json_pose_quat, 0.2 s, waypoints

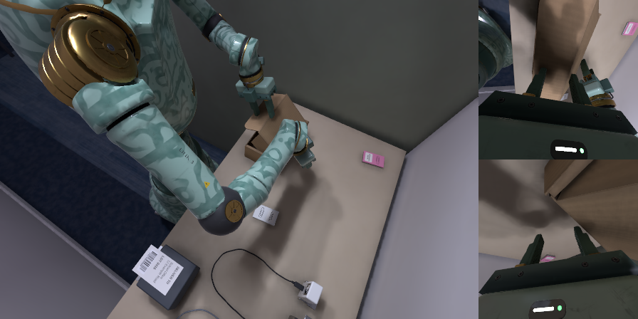R 486 -176 72, 40 16 -90, -37 93 0, 60. L 362 -53 173, 31 -24 -92, 73 -55 39, 46. Base. Camera 227 -551 765, 5 49 -87, 99 -10 1
{"right": {"position": [0.486, -0.176, 0.072], "rotation": [0.215, -0.184, 0.958, 0.041], "gripper": 0.060}, "left": {"position": [0.362, -0.053, 0.173], "rotation": [0.180, 0.877, 0.437, 0.088], "gripper": 0.046}, "base": [0.000, 0.000, 0.000]}

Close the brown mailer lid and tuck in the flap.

{"right": {"position": [0.483, -0.175, 0.069]}, "left": {"position": [0.362, -0.053, 0.172], "rotation": [0.180, 0.877, 0.437, 0.089]}}
